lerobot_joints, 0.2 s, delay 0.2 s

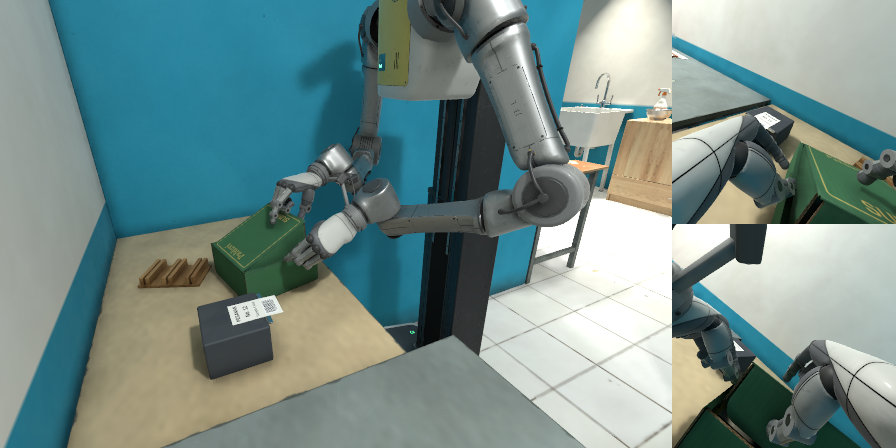R joints 1 15 -65 106 -44 -39 56, 416 100 139, 43 30 -85, 70 49 53, 38, tips 12 13 134, 16 89 135, 7 47 80, -11 43 72. L joints -16 33 -52 110 -58 -61 158, 411 196 100, 69 -40 -61, -50 -87 0, 6, tips 16 -35 134, 17 -67 135, 7 -47 81, -11 -43 71. Torso joints 892. Base. Camera 454 915 467, -18 -91 -38, -98 21 -2
{"right_j1.pos": 0.7, "right_j2.pos": 15.1, "right_j3.pos": -65.1, "right_j4.pos": 105.8, "right_j5.pos": -44.0, "right_j6.pos": -38.8, "right_j7.pos": 56.5, "right_grip.pos": 37, "right_thumb_x.pos": 12.5, "right_thumb_y.pos": 13.3, "right_thumb_z.pos": 134.0, "right_index_x.pos": 16.2, "right_index_y.pos": 88.7, "right_index_z.pos": 135.0, "right_middle_x.pos": 7.0, "right_middle_y.pos": 46.8, "right_middle_z.pos": 79.7, "right_ring_x.pos": -10.7, "right_ring_y.pos": 43.0, "right_ring_z.pos": 71.5, "left_j1.pos": -15.8, "left_j2.pos": 32.7, "left_j3.pos": -51.5, "left_j4.pos": 109.6, "left_j5.pos": -57.7, "left_j6.pos": -61.0, "left_j7.pos": 158.3, "left_grip.pos": 6, "left_thumb_x.pos": 16.0, "left_thumb_y.pos": -34.9, "left_thumb_z.pos": 133.6, "left_index_x.pos": 16.8, "left_index_y.pos": -66.5, "left_index_z.pos": 135.0, "left_middle_x.pos": 6.7, "left_middle_y.pos": -47.3, "left_middle_z.pos": 80.6, "left_ring_x.pos": -10.9, "left_ring_y.pos": -43.4, "left_ring_z.pos": 71.3, "t1.pos": 892.0, "forward.pos": 0.0, "left.pos": 0.0, "turn_left.pos": 0.0}

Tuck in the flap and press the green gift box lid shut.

{"right_j1.pos": -0.7, "right_j2.pos": 14.9, "right_j3.pos": -64.3, "right_j4.pos": 103.9, "right_j5.pos": -46.3, "right_j6.pos": -36.1, "right_j7.pos": 57.9, "right_grip.pos": 34, "right_thumb_x.pos": 13.3, "right_thumb_y.pos": 16.4, "right_thumb_z.pos": 133.2, "right_index_x.pos": 16.1, "right_index_y.pos": 88.4, "right_index_z.pos": 135.1, "right_middle_x.pos": 7.0, "right_middle_y.pos": 46.8, "right_middle_z.pos": 80.7, "right_ring_x.pos": -10.7, "right_ring_y.pos": 43.1, "right_ring_z.pos": 71.2, "left_j1.pos": -15.8, "left_j2.pos": 32.5, "left_j3.pos": -51.7, "left_j4.pos": 109.0, "left_j5.pos": -57.8, "left_j6.pos": -61.0, "left_j7.pos": 158.2, "left_grip.pos": 14, "left_thumb_x.pos": 15.0, "left_thumb_y.pos": -26.3, "left_thumb_z.pos": 135.2, "left_index_x.pos": 16.6, "left_index_y.pos": -67.1, "left_index_z.pos": 135.1, "left_middle_x.pos": 6.6, "left_middle_y.pos": -47.2, "left_middle_z.pos": 80.1, "left_ring_x.pos": -10.9, "left_ring_y.pos": -43.4, "left_ring_z.pos": 71.4, "t1.pos": 891.5, "forward.pos": 0.0, "left.pos": 0.0, "turn_left.pos": 0.0}
